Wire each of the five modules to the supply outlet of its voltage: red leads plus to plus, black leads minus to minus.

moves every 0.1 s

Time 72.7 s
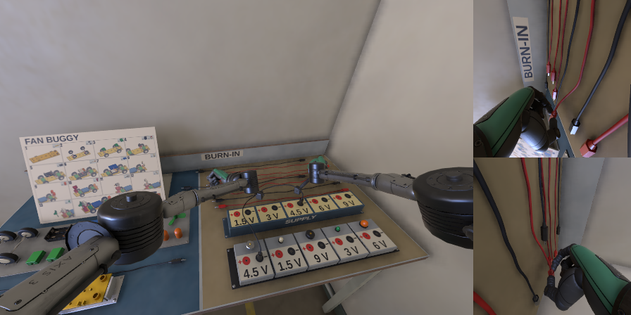C536 R597633395578559519476500597001t518534606i520557608m507545563r490543557l478541551e587559293 L472634368425565488516501401001t518466607i518443609m506455563r490457556l478458551e456573292 E500531

hold
R500499500
hold
hold
hold
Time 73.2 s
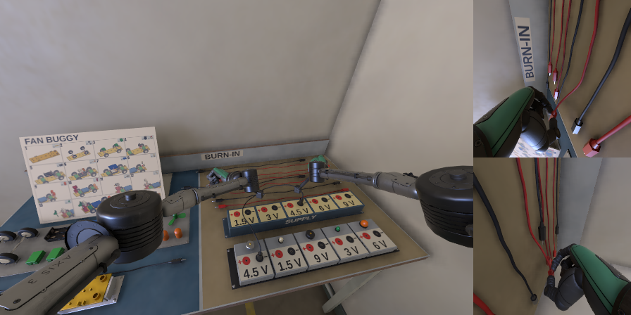C536 R597632395578559519476500597001t518534606i520556608m507545563r490543556l478541551e587558293 L472633368425565488516500401001t518466607i518443609m506455563r490457556l478458551e455573293 E500531

R498495499t501513493i501488492 L502495500t501487493i503513492e501494502
R497491499 L503491500t501486492
R496485499501501501500i501487492 L505485499
R495482497501501503500t502513493 L506482498500500498500
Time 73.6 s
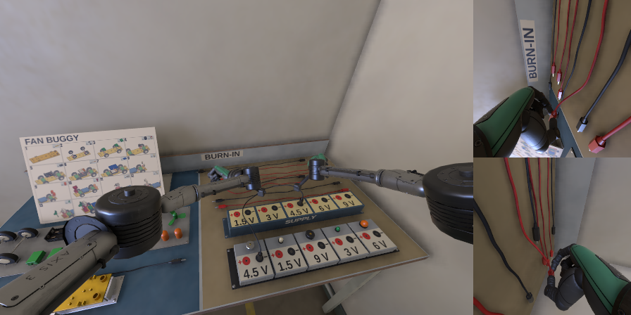C536 R596628395578560519477500597001t518534606i519557608m507545563r490543556l478541551e589556293 L474629368425565488516500401001t518466607i518443609m506455563r490457556l478458551e455571293 E500531

R494474497502503506500 L509474497502499493500
R495466496503505510500 L510467494503498489500
R495457494504507513500 L512459490504498486500
R497451493504507515500e522473488 L514452487504498485500t502484491i504516490
